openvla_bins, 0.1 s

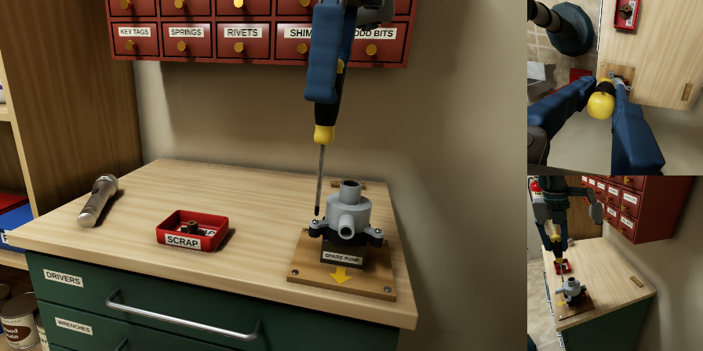R 80 -102 408, -9 93 34, 39 -28 88, 31. Camera 284, 3 -94 -34

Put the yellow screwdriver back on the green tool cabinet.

125 124 129 134 105 121 79
